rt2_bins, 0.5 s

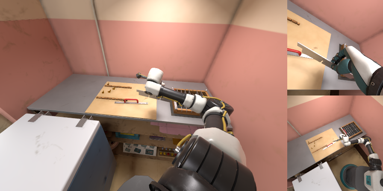R 406 -538 175, 0 0 -100, 38 -92 0, 0, tips 15 39 124, 23 53 126, 6 54 125, -10 43 56, -22 42 51. Base. Head -45 38. Camera 67 -67 630, 53 -56 -64, -71 -70 2

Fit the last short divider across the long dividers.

0 128 128 128 128 128 128 255 128 128 128 128 128 128 128 128 128 128 128 128 128 128 128 156 81 83 128 128
